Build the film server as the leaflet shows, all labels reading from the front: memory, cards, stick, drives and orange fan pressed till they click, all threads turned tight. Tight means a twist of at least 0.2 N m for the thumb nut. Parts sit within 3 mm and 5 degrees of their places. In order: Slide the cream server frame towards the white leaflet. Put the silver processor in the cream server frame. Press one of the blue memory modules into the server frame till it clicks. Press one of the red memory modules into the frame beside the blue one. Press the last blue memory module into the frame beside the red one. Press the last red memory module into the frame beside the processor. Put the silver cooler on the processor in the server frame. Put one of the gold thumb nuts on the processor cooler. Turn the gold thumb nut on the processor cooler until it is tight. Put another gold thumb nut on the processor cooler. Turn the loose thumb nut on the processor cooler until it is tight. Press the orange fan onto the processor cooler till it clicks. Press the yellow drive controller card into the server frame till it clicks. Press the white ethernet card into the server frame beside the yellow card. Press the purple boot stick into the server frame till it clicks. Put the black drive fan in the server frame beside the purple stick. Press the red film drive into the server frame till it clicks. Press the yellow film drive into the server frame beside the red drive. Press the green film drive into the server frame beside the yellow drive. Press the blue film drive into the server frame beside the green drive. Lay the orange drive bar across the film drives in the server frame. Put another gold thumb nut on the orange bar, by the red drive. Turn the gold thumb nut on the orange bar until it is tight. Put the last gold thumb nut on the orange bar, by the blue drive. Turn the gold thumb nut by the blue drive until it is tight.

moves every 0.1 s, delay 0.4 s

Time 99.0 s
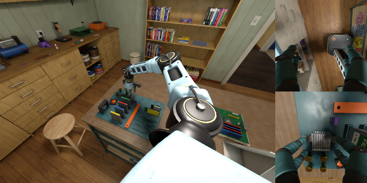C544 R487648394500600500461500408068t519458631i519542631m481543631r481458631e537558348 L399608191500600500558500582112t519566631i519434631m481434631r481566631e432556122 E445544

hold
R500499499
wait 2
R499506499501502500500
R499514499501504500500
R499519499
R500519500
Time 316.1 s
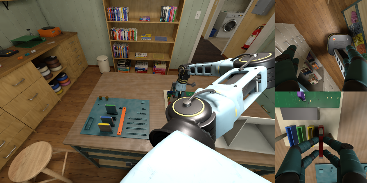C544 R572637379500600500491500400009t519487630i519512631m481512631r481487630e589544316 L399608192500600500558500582112t519566631i519434631m481434631r481566631e431556123 E445544

R492468495t500497500i500506499m500505499r500497500
R477462488t500495500m500506500
R458468479t500496501i500505501m500505501r500496501e504489488
R442479473i500502501r500497501
R432491471t500499501
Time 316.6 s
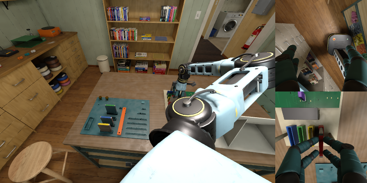C544 R571634379500600500491500400009t519487630i519512631m481512630r481487630e590542313 L399608192500600500558500582112t519566631i519434631m481434631r481566631e431556122 E445544

R427498471t500499500
R424501474499500501500
R423501478e484514530
R422501482
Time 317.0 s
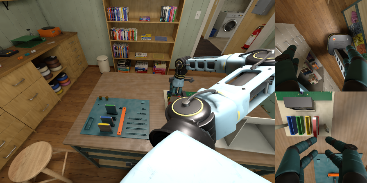C544 R557624373501600500491501400019t519483631i519518631m481517631r481483631e590538311 L399608192500600500558500582112t519566631i519434631m481434631r481566631e431556123 E445544

R421500485
R422500484
R423500481
R425501475
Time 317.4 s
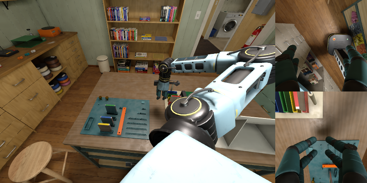C544 R532624365501600500491500400020t519482631i519518631m481518631r481482631e585542321 L399608192500600500558500582112t519566631i519434631m481434631r481566631e431556123 E445544

R427500469
R430500464
R433500459
R436500454500499501500
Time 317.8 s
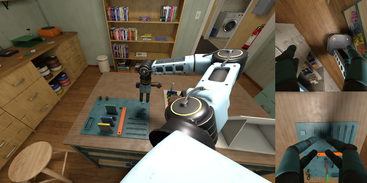C544 R506624359501600500491500400020t519482631i519518631m481518631r481482631e573551334 L399608192500600500558500582112t519566631i519434631m481434631r481566631e431556122 E445544

R439500450e441524517
R440500448e437522512
R441500449
R447504456
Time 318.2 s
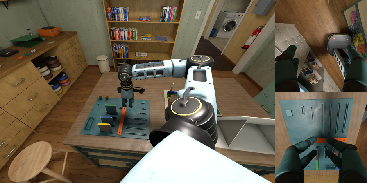C544 R482624348501600500491500400020t519482631i519518631m481518631r481482631e555561344 L399608192500600500558500582112t519566631i519434631m481434631r481566631e432556122 E445544

R460513469
R475517482
R489514492
hold
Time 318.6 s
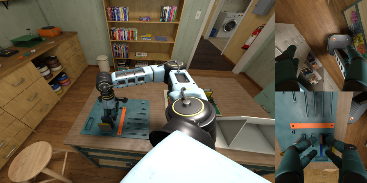C544 R462625331500600500491500400020t519482631i519518631m481518631r481482631e534569347 L399608192500600500558500582112t519566631i519434631m481434631r481566631e432556122 E445544

hold
hold
hold
hold
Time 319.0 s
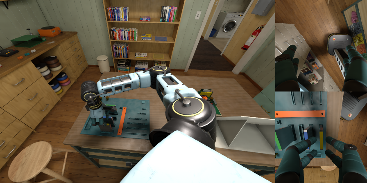C544 R453629325500600500491500400020t519482631i519518631m481518631r481482631e527572346 L399608192500600500558500582112t519566631i519434631m481434631r481566631e432557122 E445544

hold
hold
R502500501
hold
hold
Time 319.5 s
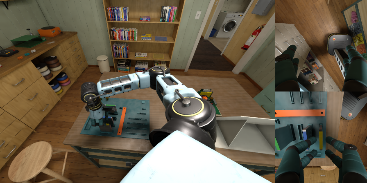C544 R453630325500600500491500400020t519482631i519518631m481518631r481482631e527572346 L399608192500600500558500582112t519566631i519434631m481434631r481566631e432556122 E445544

hold
R501506500
R502514499
R502519499
R501520499
R501514500
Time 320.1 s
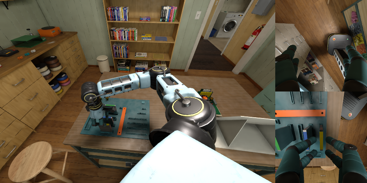C544 R453630325500600500491500400020t519482631i519518631m481518631r481482631e527573346 L399608192500600500558500582112t519566631i519434631m481434631r481566631e432556122 E445544

R501507500
hold
Rt500505500i500494500m500495500r500505500
hold
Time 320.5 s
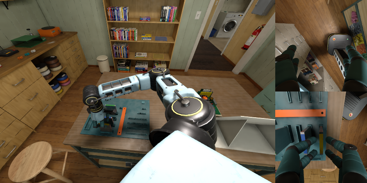C544 R453636325500600500491500400020t519482631i519518631m481518631r481482631e527575345 L399608192500600500558500582112t519566631i519434631m481434631r481566631e432556122 E445544

Rt500505500i500494500m500495500r500505500
Rt500505500i500494500m500495500r500505500
Rt500505500i500494500m500495500r500505500
Rt500501500i500499500m500495500r500505500
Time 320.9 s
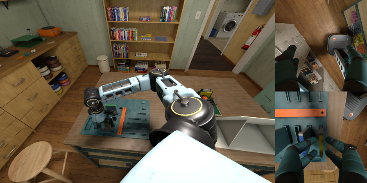C544 R453637325500600500491500400015t519484631i519516631m481516631r481484631e527575345 L399608192500600500558500582112t519566631i519434631m481434631r481566631e432556122 E445544

Rt500510495i500484492m500485493r500515493
Rt500520488i500469480m500471481r500529481
Rt500527482i500460468m500461469r500539469
Rt500526484i500461470m500462471r500538471
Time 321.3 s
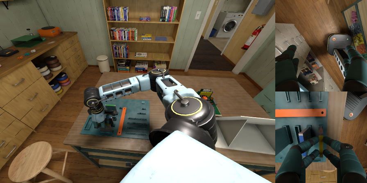C544 R453637325500600500491500400007t519489632i519511632m481511632r481489632e527575345 L399608192500600500558500582112t519566631i519434631m481434631r481566631e432556122 E445544

Rt500525485
Rt500524485
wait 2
R501486500
R503471501
R511453506
R521442511i500466473m500468475r500533474
R530435517t500520488
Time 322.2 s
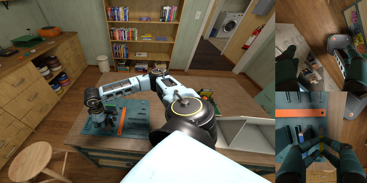C544 R453637325500600500491500400002t519491630i519510631m481509631r481491631e527575345 L399608192500600500558500582112t519566631i519434631m481434631r481566631e432557122 E445544

R535435521t500497504i500499502m500500502r500500502
R528454517
Rt500499503m500499502r500501502
R507493504t500501500i500496498m500497499r500503499
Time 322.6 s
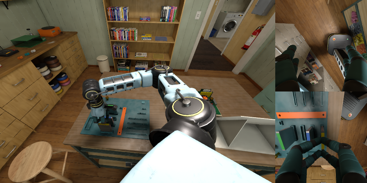C544 R457622327499600500491500400000t519496627i519505629m481505629r481495629e533568347 L399608192500600500558500582112t519566631i519434631m481434631r481566631e432556122 E445544

Rt500513494i500478488m500480489r500521489
Rt500514493i500478487m500479488r500522488
Rt500507497i500488495m500489495r500511495
Rt500502499i500495498m500496498r500504498
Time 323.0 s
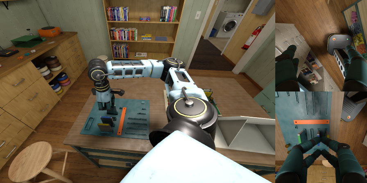C544 R465607332499600500491500400000t519493631i519506632m481507632r481493632e539563347 L399608192500600500558500582112t519566631i519434631m481434631r481566631e431556122 E445544

Rt500501499
R496506497t500500499i500497498m500498498r500503498
R488518491t500495500i500504499m500504499r500496499
R479532485t500490500i500512500m500511500r500489500
